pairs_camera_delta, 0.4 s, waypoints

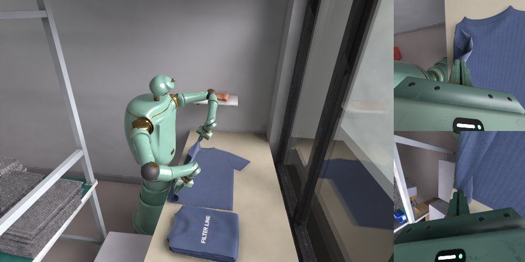R -129 374 1438, -51 74 44, 83 27 49, 2. L 22 69 1813, -35 59 73, 81 58 -8, 2. Base. Camera 1877, 1 -88 -47

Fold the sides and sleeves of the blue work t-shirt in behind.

R: position x=+0 y=+0 z=+0 grip=-2 | L: position x=+2 y=+1 z=+0 grip=+2 | base forward=+0 left=+0 turn_left=+0.0
